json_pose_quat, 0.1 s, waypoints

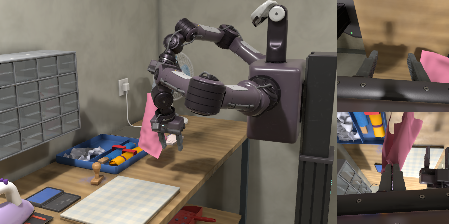R 489 114 1115, 20 45 -87, -98 6 -20, 2. L 368 225 948, -2 -34 -94, 100 -5 -1, 55. Base. Camera -156 1450 1405, 39 -89 -24, -92 -40 -1
{"right": {"position": [0.489, 0.114, 1.115], "rotation": [0.238, -0.680, 0.687, 0.092], "gripper": 0.002}, "left": {"position": [0.368, 0.225, 0.948], "rotation": [0.118, 0.714, 0.678, -0.128], "gripper": 0.055}, "base": [0.000, 0.000, 0.000]}

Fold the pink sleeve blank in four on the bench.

{"right": {"position": [0.489, 0.115, 1.113], "rotation": [0.234, -0.681, 0.687, 0.092], "gripper": 0.001}, "left": {"position": [0.369, 0.225, 0.948]}, "base": [0.001, 0.000, 0.000]}
